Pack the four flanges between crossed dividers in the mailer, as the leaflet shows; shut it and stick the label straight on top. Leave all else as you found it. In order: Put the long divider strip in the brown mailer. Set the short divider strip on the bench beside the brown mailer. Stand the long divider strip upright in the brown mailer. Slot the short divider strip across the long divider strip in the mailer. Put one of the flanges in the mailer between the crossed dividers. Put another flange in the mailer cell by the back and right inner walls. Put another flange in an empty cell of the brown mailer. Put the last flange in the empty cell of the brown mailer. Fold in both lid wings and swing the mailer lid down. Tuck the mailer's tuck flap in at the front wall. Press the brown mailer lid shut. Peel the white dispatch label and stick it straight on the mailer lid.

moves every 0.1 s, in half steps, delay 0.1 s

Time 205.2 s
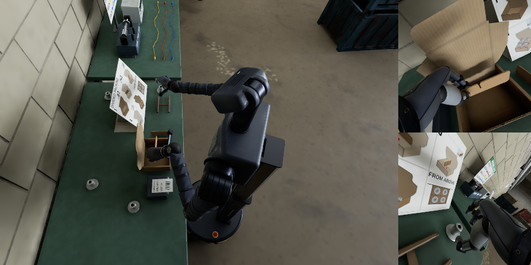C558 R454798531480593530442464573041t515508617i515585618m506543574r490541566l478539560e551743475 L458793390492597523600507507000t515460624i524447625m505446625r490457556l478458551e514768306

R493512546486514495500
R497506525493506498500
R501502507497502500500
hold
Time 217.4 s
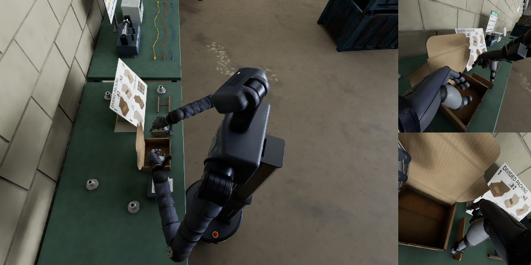C558 R461793422497600502400497509072t515488623i515605624m506543575r490540566l479539560e551752464 L468781383532567568587508452020t515471624i524436625m507436625r490460566l479461560e501749261

R478528408498480497500 L491500446515484473500
R482534425498484497500 L494500447517482474500
R485540446499488498500 L495502448517482474500
R492542471 L496502450516482472500
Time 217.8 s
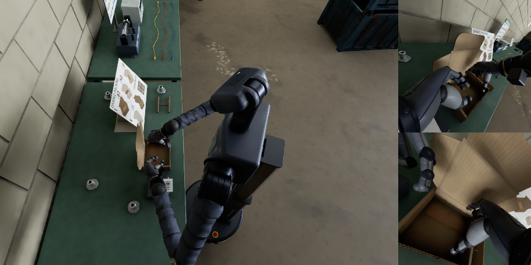C558 R457800404500600500400500496072t515488623i515605624m506543575r490540566l479539560e544757455 L466780372534551579593495464020t515471624i524436625m507436625r490460566l479461560e505741252

R497544490 L495500451515484473500
R500536500 L495500461514486479500
R501524502 L496502472509490485500
R500512500 L499502486504494492500
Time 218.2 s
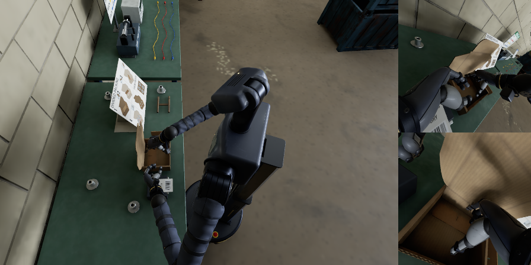C558 R456807402500600501400500494072t515488623i515605624m506543575r490540566l479539560e545758452 L465780364532538587595483472020t515471624i524436625m507436625r490460566l479461560e505735246

hold
hold
hold
hold
